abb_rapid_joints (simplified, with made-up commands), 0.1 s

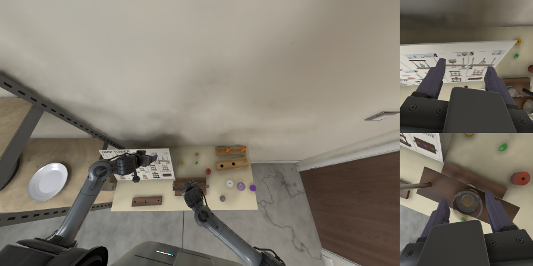R joints -6 10 -64 98 21 -67 -1, 243 83 186, 24 24 -94, 70 -71 0, 63. L joints -26 31 10 124 -59 -58 73, 348 332 294, 42 0 -91, 0 -100 0, 69. Torso joints 688. Base. Head 11 66. Camera 218 12 1038, 40 8 -91, 19 -98 0
T_ROB_R: MoveAbsJ [-6.2,9.6,-64.4,98.4,21.4,-67.0,-1.4], v10, fine, tool0;
T_ROB_R: g_MoveTo 62.6;
T_ROB_L: MoveAbsJ [-25.7,30.8,10.2,124.1,-59.2,-57.7,72.9], v10, fine, tool0;
T_ROB_L: g_MoveTo 68.5;
Set_torso [687.7];
Set_base [0.0,0.0,0.0];
Set_head [11.1,65.9];

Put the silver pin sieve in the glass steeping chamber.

T_ROB_R: MoveAbsJ [-5.3,12.2,-67.5,103.7,24.9,-70.4,-1.7], v300, fine, tool0;
T_ROB_R: g_MoveTo 27.7;
Set_base [0.0,-0.2,0.0];
Set_head [11.0,65.9];
